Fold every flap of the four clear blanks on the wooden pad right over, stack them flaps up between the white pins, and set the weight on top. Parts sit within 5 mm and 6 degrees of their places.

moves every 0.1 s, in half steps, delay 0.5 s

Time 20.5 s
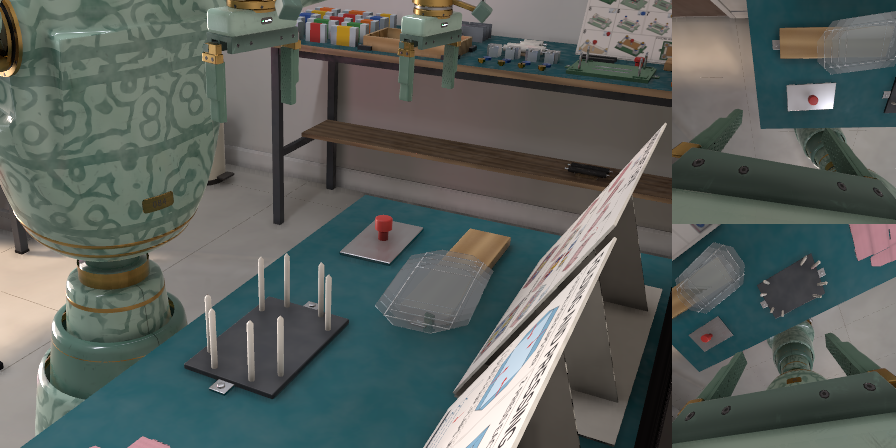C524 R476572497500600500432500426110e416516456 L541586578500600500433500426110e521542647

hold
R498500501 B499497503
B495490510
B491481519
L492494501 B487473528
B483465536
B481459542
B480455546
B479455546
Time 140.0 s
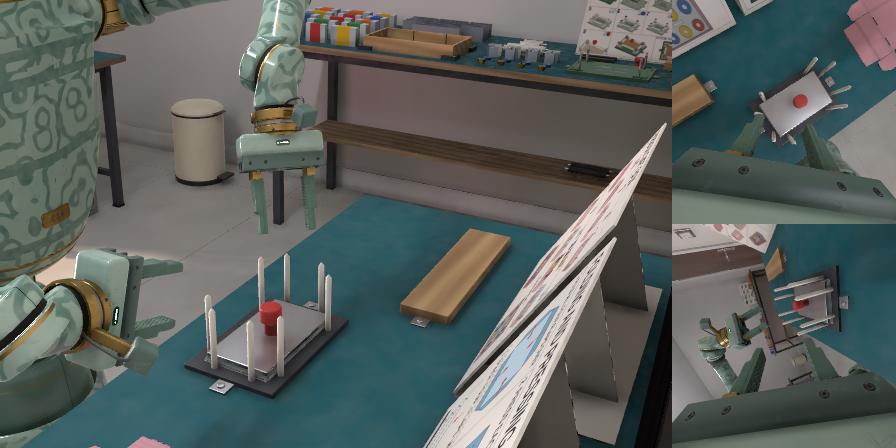C524 R457610444545531584485595473054e363598419 L487613493511591460404500472054e477536582

hold
hold
hold
hold
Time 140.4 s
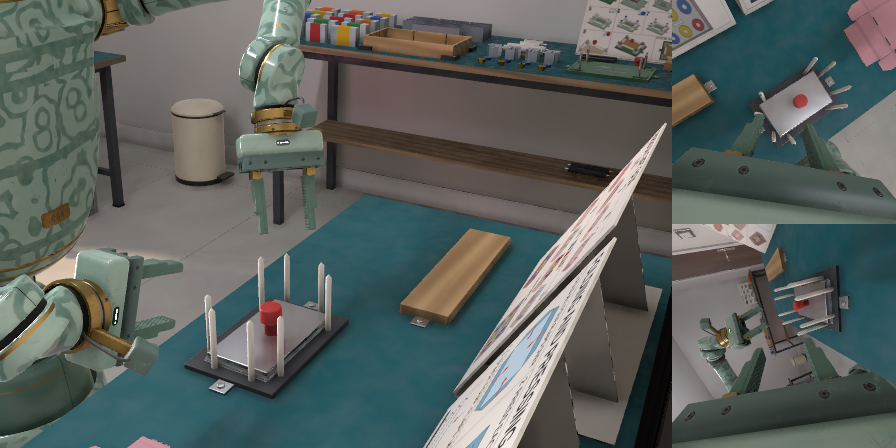C524 R457610444545531584485595473054e363598419 L487613493511591460404500472054e477536582

hold
hold
hold
hold
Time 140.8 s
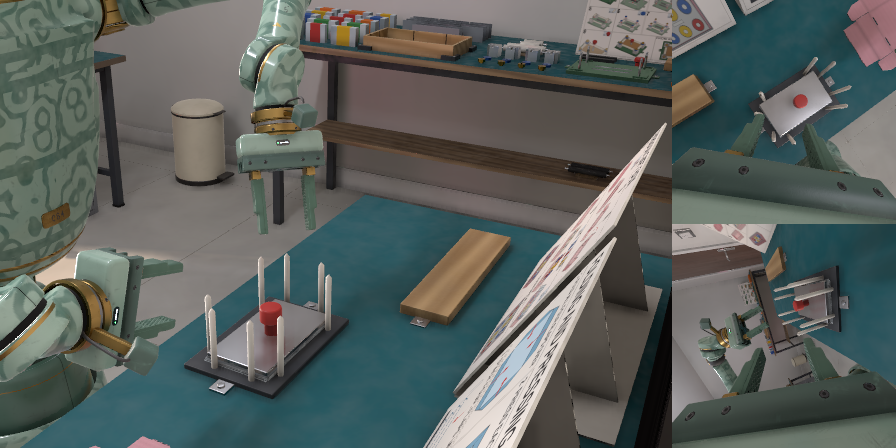C524 R457610444545531584485595473054e363598419 L487613493511591460404500472054e477536582

done
